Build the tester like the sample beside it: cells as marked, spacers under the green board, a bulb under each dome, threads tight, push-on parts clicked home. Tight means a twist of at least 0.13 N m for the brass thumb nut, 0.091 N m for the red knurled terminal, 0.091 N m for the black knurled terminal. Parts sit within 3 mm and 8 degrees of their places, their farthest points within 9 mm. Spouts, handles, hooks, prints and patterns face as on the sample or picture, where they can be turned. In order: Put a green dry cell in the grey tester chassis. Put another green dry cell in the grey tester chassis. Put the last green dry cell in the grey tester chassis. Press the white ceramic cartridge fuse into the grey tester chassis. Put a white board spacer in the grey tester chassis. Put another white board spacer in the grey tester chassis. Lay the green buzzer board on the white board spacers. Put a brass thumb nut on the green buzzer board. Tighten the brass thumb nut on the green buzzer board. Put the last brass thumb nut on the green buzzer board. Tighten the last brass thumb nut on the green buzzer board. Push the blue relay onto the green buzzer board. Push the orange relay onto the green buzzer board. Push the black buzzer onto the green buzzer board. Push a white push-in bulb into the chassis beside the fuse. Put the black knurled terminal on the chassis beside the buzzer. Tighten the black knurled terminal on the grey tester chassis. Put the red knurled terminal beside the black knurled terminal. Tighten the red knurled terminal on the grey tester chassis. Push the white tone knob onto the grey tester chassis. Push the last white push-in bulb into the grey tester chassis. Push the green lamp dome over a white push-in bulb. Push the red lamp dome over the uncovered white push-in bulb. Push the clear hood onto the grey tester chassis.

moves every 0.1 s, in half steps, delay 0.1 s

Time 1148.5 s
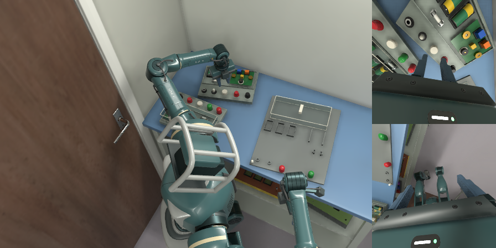C556 R539840375500600501514501401110e536796301 L486874546499600501594501533033e421800514

B499495506
B497487516
B496479526
B496473533
B496472534
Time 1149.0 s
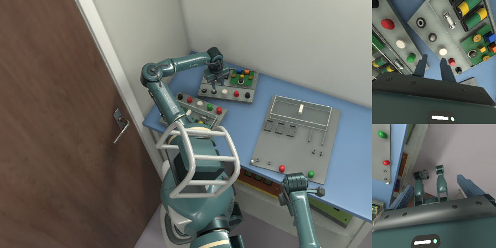C556 R540840374500600500520501402110e540796300 L477874541499600501592501538033e416801508

B496476529
B497484520
B498493510
hold
hold
